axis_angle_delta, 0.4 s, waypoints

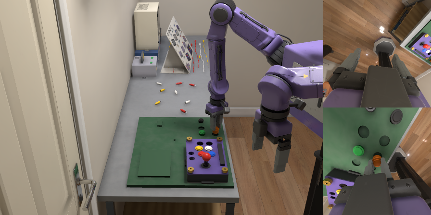R 260 -406 61, 0 0 -100, -98 -20 0, 23. L 440 242 390, 0 0 -100, 0 -100 0, 94. Base. Camera 939 897 982, -26 -83 -49, -95 32 -2

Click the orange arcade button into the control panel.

right position: 5.4 6.6 4.0; rotation: -0.03 0.04 -1.00 8.6; gripper: 0.0
left position: 0.0 0.1 -0.1
base: 0.0 0.0 0.1
